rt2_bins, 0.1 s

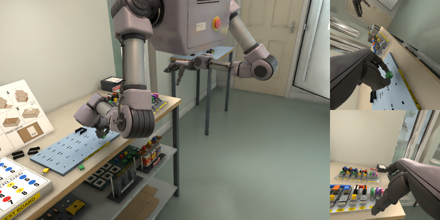R 316 -239 211, 45 38 -81, 89 -17 42, 96, tips 15 -12 123, 26 105 124, 5 106 125, -16 106 122, -40 102 103. L 306 247 56, 42 0 -91, -24 96 -11, 5, tips 14 -32 124, 22 -59 125, 5 -45 63, -12 -42 56, -28 -39 51. Base. Camera -611 725 655, 64 -63 -44, -71 -71 -3

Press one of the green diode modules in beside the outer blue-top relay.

0 128 128 128 128 128 128 0 128 128 128 128 128 128 128 128 128 128 128 128 128 128 128 133 121 124 128 127 113 255 128 128 128 128 128 128 128 128 128 128 128 128 128 128 128 128 128 128
